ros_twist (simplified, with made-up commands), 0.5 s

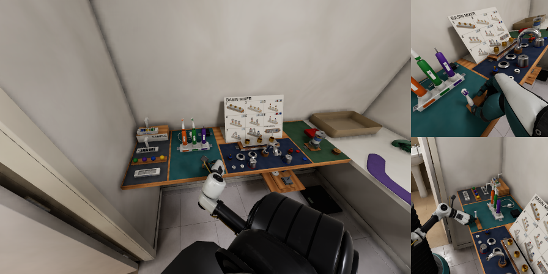R 385 -409 45, 76 -8 -64, -10 -100 1, 13, tips 15 27 125, 16 67 125, 6 43 74, -10 40 66, -21 39 59. Base. Head -44 39. Camera 61 -64 636, 55 -54 -64, -69 -72 1

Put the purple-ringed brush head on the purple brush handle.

twist: {linear: {x: 0.048, y: -0.004, z: -0.039}, angular: {x: 0.00, y: 0.00, z: 0.00}}
gripper: {position: 0.010}
thumb: {thumb_x: 0.000, thumb_y: -0.005, thumb_z: 0.000}
index: {index_x: -0.002, index_y: -0.001, index_z: 0.000}
middle: {middle_x: 0.000, middle_y: 0.000, middle_z: 0.000}
ring: {ring_x: 0.000, ring_y: 0.000, ring_z: 0.000}
little: {little_x: 0.000, little_y: 0.000, little_z: 0.000}
cmd_vel: {linear: {x: 0.000, y: 0.000}, angular: {z: 0.000}}
head: {pan: 0.00, tilt: 0.00}
